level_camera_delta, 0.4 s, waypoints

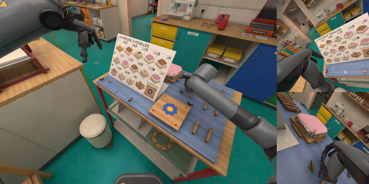R 312 477 481, 0 100 0, 33 0 95, 5, tips 16 30 108, 25 58 109, 6 45 63, -14 42 56. L -196 208 426, 0 100 0, -18 0 -98, 71, tips 17 13 122, 29 -106 123, 6 -44 75, -13 -40 67. Base. Head 0 47. Camera 520, 0 73 68, 100 0 0

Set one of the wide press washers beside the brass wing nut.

R516527514500499499495t502510496i499492496m500500500r500499501 L500500500500500501499t500500500i500501500m500500500r500500500 B501500500 E501500
